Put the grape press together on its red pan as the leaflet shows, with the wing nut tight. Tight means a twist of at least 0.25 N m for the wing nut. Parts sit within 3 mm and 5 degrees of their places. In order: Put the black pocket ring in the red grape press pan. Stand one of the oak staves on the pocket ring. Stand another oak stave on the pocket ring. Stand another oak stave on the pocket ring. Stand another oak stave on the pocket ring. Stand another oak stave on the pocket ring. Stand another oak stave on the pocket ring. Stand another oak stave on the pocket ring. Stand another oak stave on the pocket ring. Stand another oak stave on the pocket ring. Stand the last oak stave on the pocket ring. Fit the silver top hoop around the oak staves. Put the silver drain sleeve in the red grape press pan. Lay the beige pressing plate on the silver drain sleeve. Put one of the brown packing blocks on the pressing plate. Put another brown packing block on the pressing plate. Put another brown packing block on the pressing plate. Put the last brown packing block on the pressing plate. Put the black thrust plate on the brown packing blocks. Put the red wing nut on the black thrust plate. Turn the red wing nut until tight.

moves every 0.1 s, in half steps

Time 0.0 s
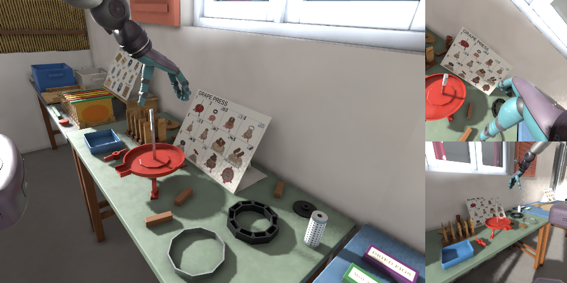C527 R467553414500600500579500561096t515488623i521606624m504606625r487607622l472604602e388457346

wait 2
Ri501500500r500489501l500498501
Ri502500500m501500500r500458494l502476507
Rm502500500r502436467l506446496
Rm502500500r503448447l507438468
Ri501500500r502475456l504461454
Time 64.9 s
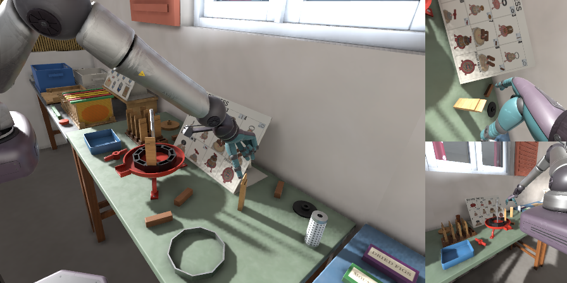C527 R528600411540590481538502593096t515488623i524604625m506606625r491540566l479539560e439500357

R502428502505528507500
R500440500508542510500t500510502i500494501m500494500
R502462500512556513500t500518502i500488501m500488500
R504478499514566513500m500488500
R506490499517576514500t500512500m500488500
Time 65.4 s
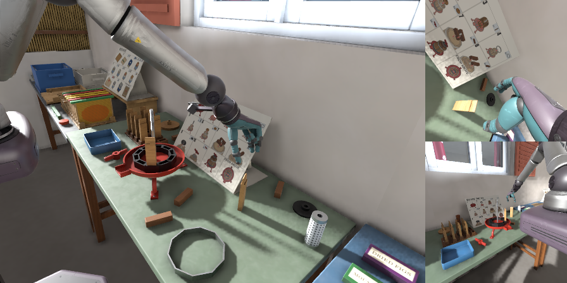C527 R528592410525594477566501575074t515504625i524592626m506595625r491540566l479539560e434488372

R507496497520582512500t500510500i500494499m500488500
R507500495523586509500t500513500i500491500m500488500
R505502495523586507500t500513500i500490500m500488500
R505502495524586503500t500510500i500490500m500488500
R503504495524586501500t500509500i500490500m500488500
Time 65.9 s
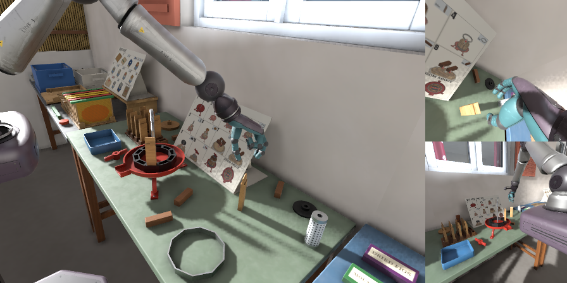C527 R529592410506598484597498525042t515521625i524580626m506576625r491540566l479539560e430487401

R503506495523578499500t500509500i500488500m500488500
R501512494519570496500t500509500i500487500m500489500
R501530494518566494500t500504500m500494500
R499550496518564494500t500504500i500493500m500496500
R499566496513550495500t501504499i500497499m500498499l500500499
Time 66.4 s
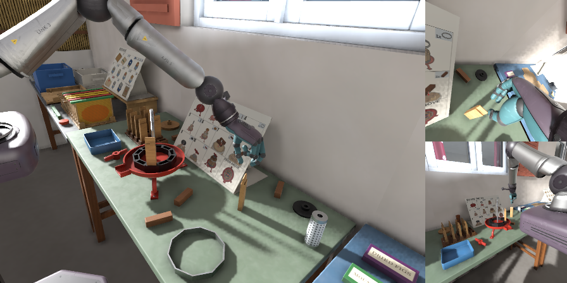C527 R529598409504600496597495475020t515530625i524565626m506564626r491540566l479539560e427496423

R498568498507532495500t500501499i500497499l500501500
R500552498503516497500m500499500
Rt500499500
hold
Rl500499500
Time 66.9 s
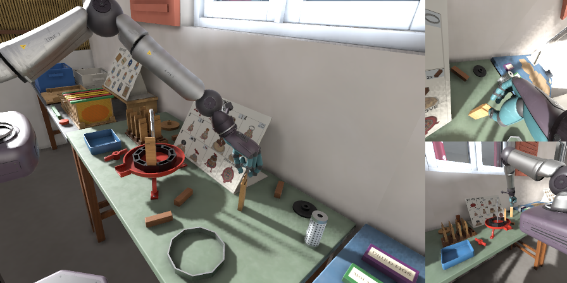C527 R529606410505600498594494465017t515531624i524562625m506563625r491540566l479539560e428505430

hold
hold
hold
hold
R497500495
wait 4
R500510500
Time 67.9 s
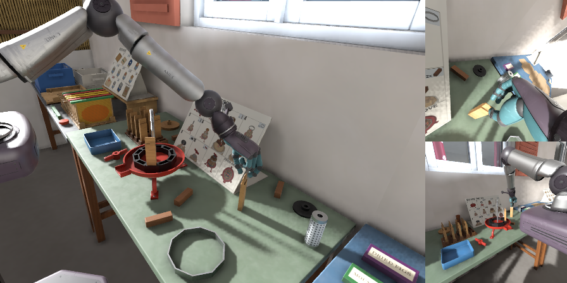C527 R529606409505600498594494465017t515531624i524562625m506563625r491540566l478539560e429505430

R500524500
R498534498
R498532498502500500500t500504500i500496500m500495500
R498522498
Rt500504500i500496500m500495500
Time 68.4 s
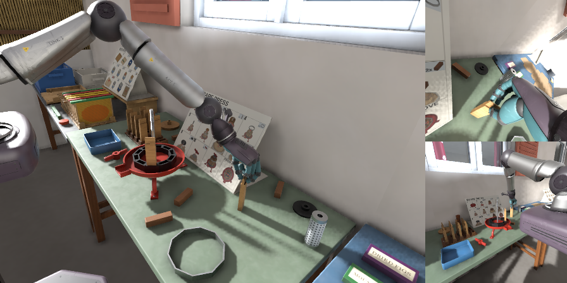C527 R529612409505600498594495466010t515534624i524559625m506558625r491540566l478539560e430508430

Rt500504500i500496500m500495500
Rt500504500i500496500m500495500
Rt500504500i500496500m500494500
Rt500499500i500495500m500500499
Rt500505498i500499499m500497498
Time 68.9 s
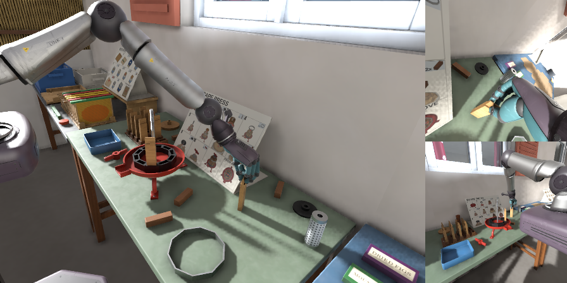C527 R529612409505600499594495466005t515535625i524554626m506555626r491540566l478539560e431509430

Rt501514495i499496498m499494496r500501498l501501498
Rt502523491i498493496m499490495r500500497
R498492500t502523491i497490496m499489495l501500497
R498466500r500500497l500500497
R496438501501496504500r500500497
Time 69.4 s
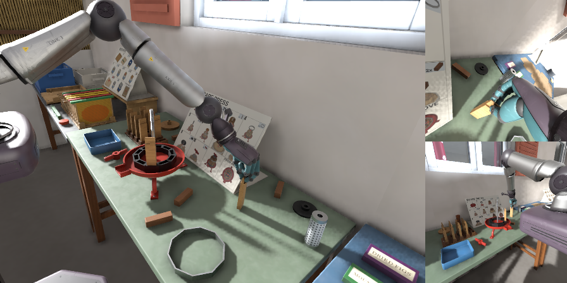C527 R529610409505600499594495466002t515538624i523555625m506554625r491540562l479539556e430508430

R483426504505484515500l500500498
R469432512510468529500r499500497l501501498
R453448520513452544500
R445460529513438552500r500501497l500501498e520440380
R437466534509428553500e520464398
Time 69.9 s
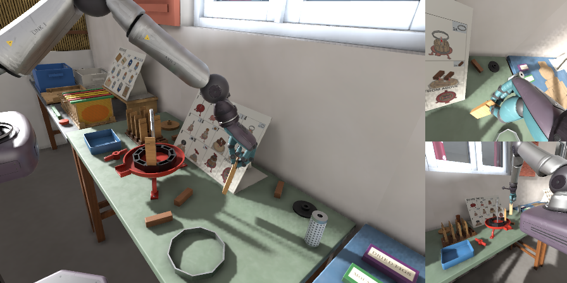C527 R521599413480598502598520492002t515538624i523555625m506554625r490540558l479541553e431493413

R432468539506422548500r500501498l500500498
R426470539504418538500
R424470541502414527500
R422470538504410511500r499501499l500501499
R423472536508410500500
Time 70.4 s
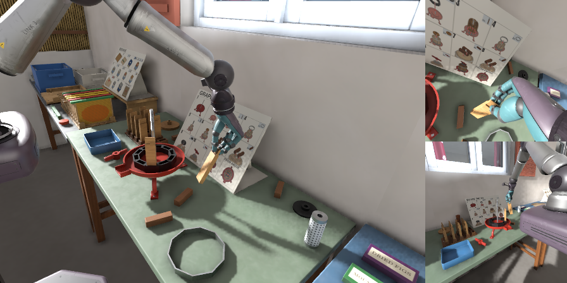C527 R506593420463592486580539546002t515538624i523555625m506554625r490541556l478541551e431488400

R423472534514410493500
R425474533519412490500r500502499
R426476531523412489500
R428476529526414491500
R428476529528414494500
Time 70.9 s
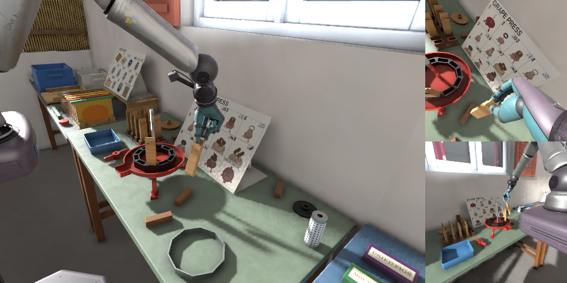C527 R491588427481596481539525588002t515538624i523555625m506554625r490543555l478542551e427480387

R429474527527414498500
R429476527526414502500
R431476528528414504500
R431476528527414508500
R432476528526414512500
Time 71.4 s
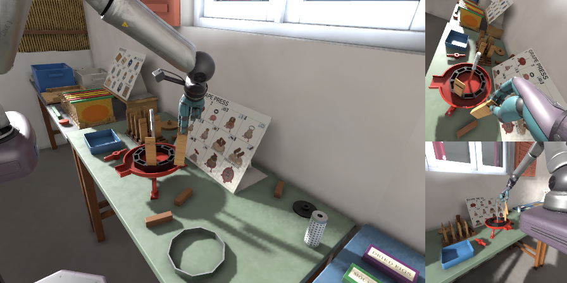C527 R478583433489599490481507598002t515538624i523555625m506554625r490543555l478542551e428481376

R435478527522416513500
R442486524519422514500t501521492
R453504518514438513500
R468524514510458510500
R480526508505476507500
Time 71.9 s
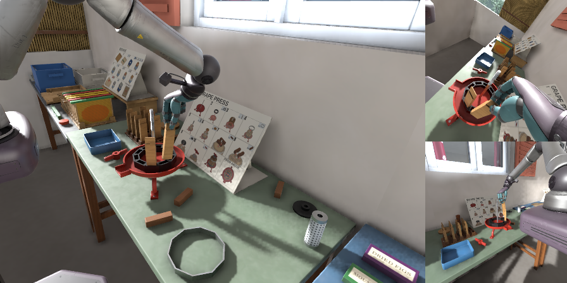C527 R468583437484599496439494579002t515538624i523555625m506554626r490543555l478542551e434488376

hold
R496506501
hold
hold
hold
R491504504502496500500
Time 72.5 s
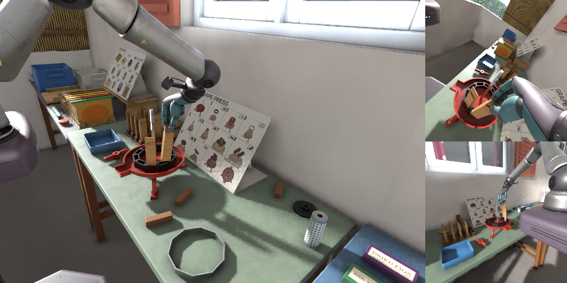C527 R467585438483598495437493578002t515538624i523555625m506554626r490543555l478542551e436490377

R484508509502490500500
R481512512502488500500
R483514511502488500500
hold
hold
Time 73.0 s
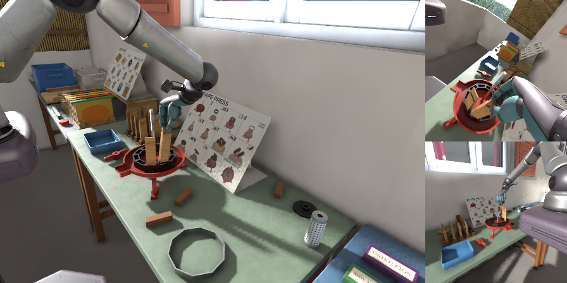C527 R464587440483598496432492573002t515538624i523555625m506554626r490543555l478542551e437492378

hold
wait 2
R498502500
hold
R497504497
R498504498
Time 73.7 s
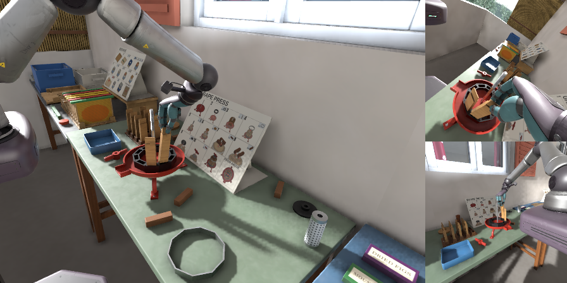C527 R464588440483598496432491573002t515538624i523555625m506554626r490543555l478542551e437492378

R500504500t500520492
R502504502
R503502503
R503500503
R500500500503498497500
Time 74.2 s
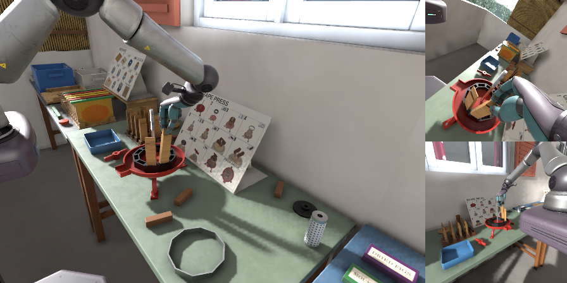C527 R465589440483598496432491573002t515538624i523555625m506554626r490543555l478542551e438493378

R493500494505498495500
R490500492508500491500
R486500489508500490500
R488500491508500491500
R490502492506500493500
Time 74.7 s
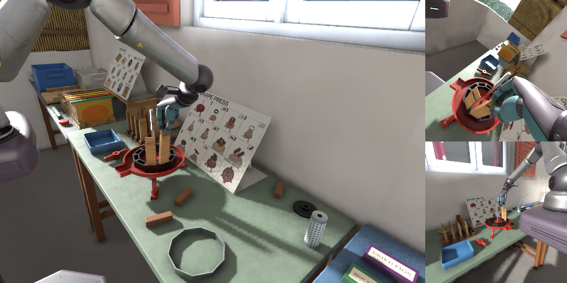C527 R463589439489599500431492572002t515538624i523555625m506554626r490543555l478542551e436490376

R491504494505500495500
R493506494
R491506492505500495500
R491506492506500493500
R490506492506500493500
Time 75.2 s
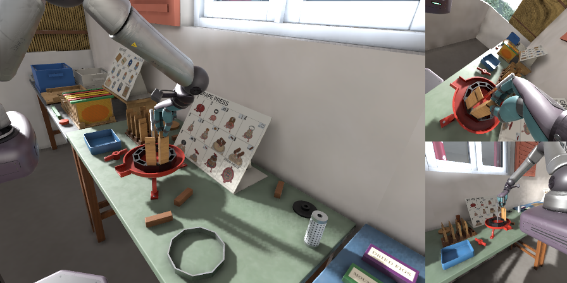C527 R462590438492600504431492572002t515538624i523555625m506554626r490543555l478542551e435489373

R490508492506500493500
R491508492
R495510495503500497500
R497512497
R498514500t500516494i499491497m500491496e505502507
